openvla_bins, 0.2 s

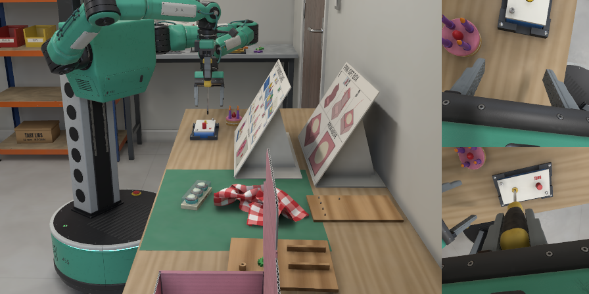R -45 -258 1832, 0 94 33, -6 33 -94, 29. L -45 -168 2006, -1 98 -18, -100 0 3, 85. Base. Camera 582, -1 -94 -34

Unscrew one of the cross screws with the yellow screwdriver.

118 135 108 127 203 152 2 128 128 128 128 128 128 196 128 128 128
